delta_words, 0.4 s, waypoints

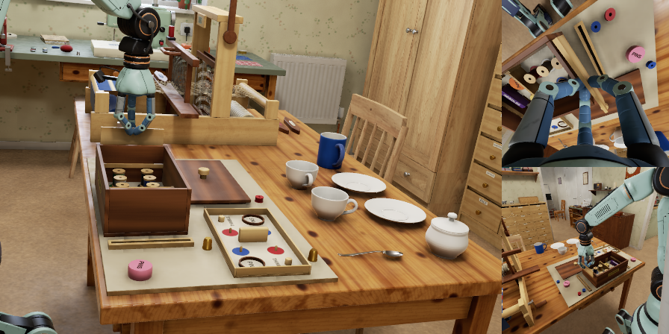R -237 381 1335, 0 100 1, 65 0 76, 3, tips 0 -9 145, 11 7 146, -6 3 144. Base. Camera 524, 4 31 95, 99 -12 0

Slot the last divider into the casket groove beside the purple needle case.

R right 22 up 54 near 69 ccw 7 close 3t500506497i489494494m507497496 B500500500
